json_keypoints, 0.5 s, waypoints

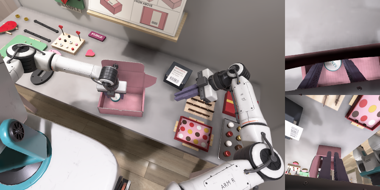R 505 -259 948, -17 61 -77, -96 -26 0, 9. L 467 42 818, 20 6 -98, 27 -96 0, 61. Base. Camera 90 -191 1601, 48 11 -87, 34 -94 7
{"right": {"points": [526.1, -332.3, 1040.4, 519.6, -254.8, 947.8, 491.4, -262.6, 947.9]}, "left": {"points": [443.3, 35.1, 935.4, 478.0, 2.9, 817.9, 455.9, 81.1, 818.1]}, "base": [0.0, 0.0, 0.000]}

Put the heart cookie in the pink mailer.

{"right": {"points": [526.2, -332.3, 1040.2, 519.8, -254.7, 947.6, 491.3, -262.6, 947.7]}, "left": {"points": [443.2, 35.2, 970.3, 477.9, 3.1, 852.8, 455.8, 81.3, 853.0]}}
